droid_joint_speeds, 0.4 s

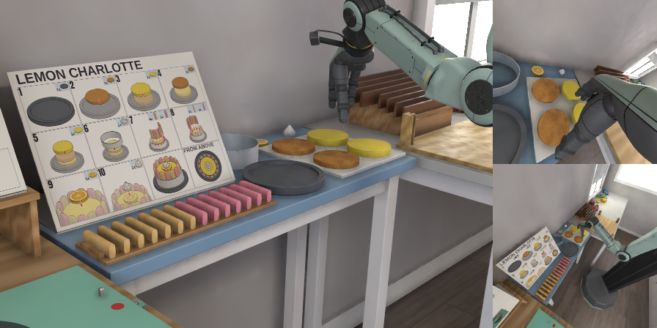R joints 56 7 108 -20 -83 31, 329 -462 140, 0 0 -100, -1 -100 0, 115, tips 19 -13 148, 27 125 149, 5 126 150, -16 126 145. Torso joints 769. Base. Camera 548 978 486, -1 -95 -32, -100 0 2

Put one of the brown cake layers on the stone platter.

[0.01, -0.01, 0.00, 0.01, 0.02, 0.00, 0.00, 0.000, 0.000, 0.000, 0.000, 0.000, 0.000, 0.000, 0.000, 0.000, 0.000, 0.000, 0.000, -0.091, 0.000, 0.000, 0.000]
